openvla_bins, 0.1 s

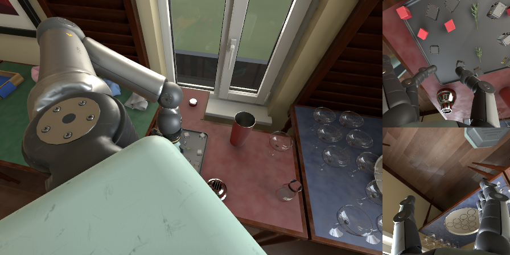R 626 453 156, 0 60 80, -62 -63 47, 126, tips 0 -75 145, 23 74 147, 0 74 147, -23 74 147. L -65 121 719, 0 60 80, 61 -64 48, 37, tips 0 28 145, 23 -103 129, 0 -27 146, -23 -103 129. Base. Head 52 53. Camera 1479, 0 -60 -80

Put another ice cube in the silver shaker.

128 128 128 128 128 128 255 128 128 128 128 128 128 128 128 128 128 128 128 120 134 130 128 126 125 75 128 128 128 128 128 128 128 128 128 128 128 128 128 128 128 128 128
